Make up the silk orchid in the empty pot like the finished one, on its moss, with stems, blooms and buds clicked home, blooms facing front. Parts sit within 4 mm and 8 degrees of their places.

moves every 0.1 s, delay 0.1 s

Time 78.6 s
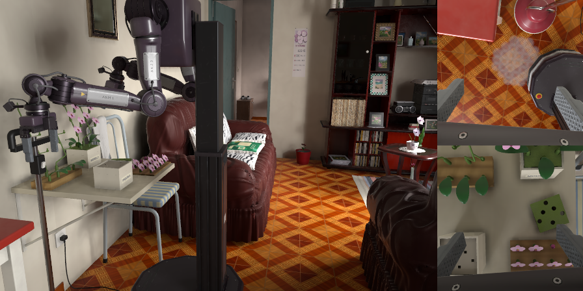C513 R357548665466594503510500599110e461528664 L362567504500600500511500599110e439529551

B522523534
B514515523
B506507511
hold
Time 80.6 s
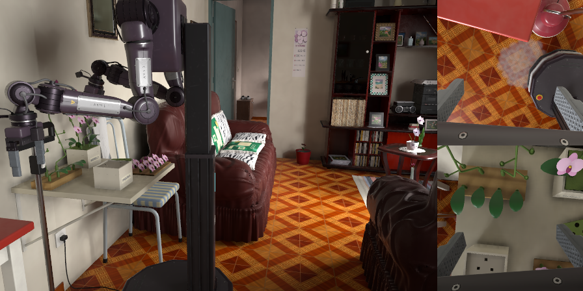C513 R346552652466594501503500600110e449533657 L363571491500600500504500600110e435534543

hold
hold
R503507507
R506515516500499499500
R509523525500499497500
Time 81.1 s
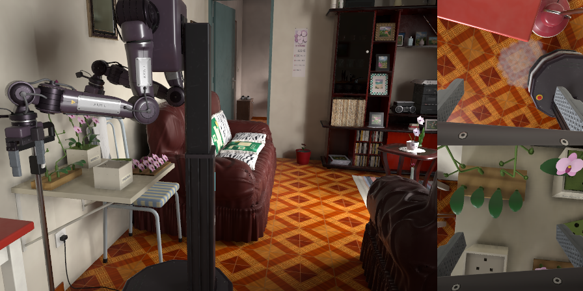C513 R346555654466594501503500600110e451532655 L363571491500600500504500600110e435534543

R512529533500498495500
R513532537500498494500
R513533538500497493500
R514532539500497493500
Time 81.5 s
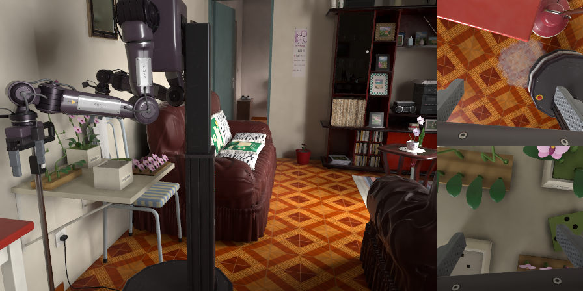C513 R351568668474596499499501600110e450532643 L363571491500600500504500600110e435534543

R514532538501497493500
R514533538501497492500
R513533539501497492500
R513533538501497493500
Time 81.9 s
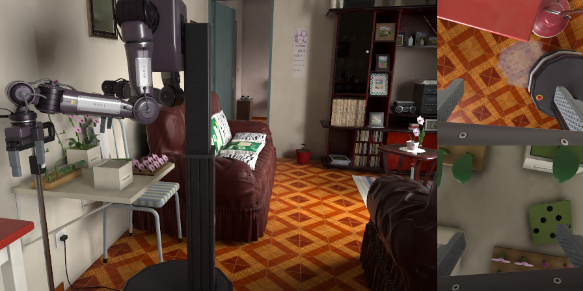C513 R357583685486599498494501600110e444533644 L363571491500600500504500600110e435534543

R513534537501497493500
R512536534501498493500
R511537531501498494500
R509539525501498496500
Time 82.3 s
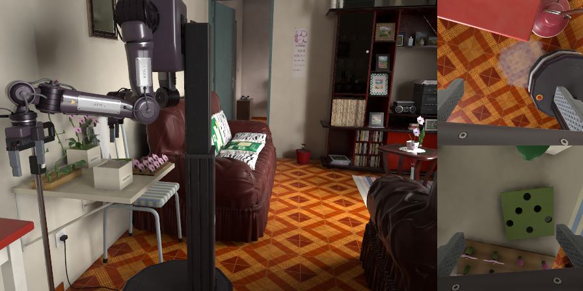C513 R362599700496600499490501600110e438534653 L363571491500600500504500600110e435534543

R507538517501499497500
R504530509
R502520503
R501509499
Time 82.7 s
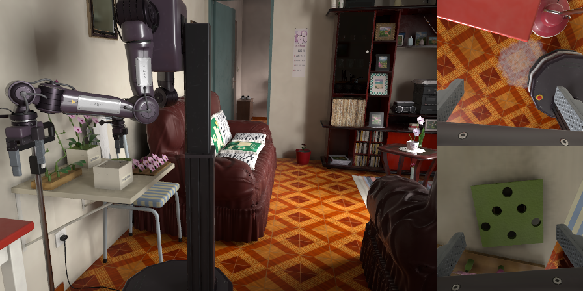C513 R364614707501600499489501599110e436534660 L363571491500600500504500600110e435534543

R500502499
hold
R501499500
hold
Re501500505
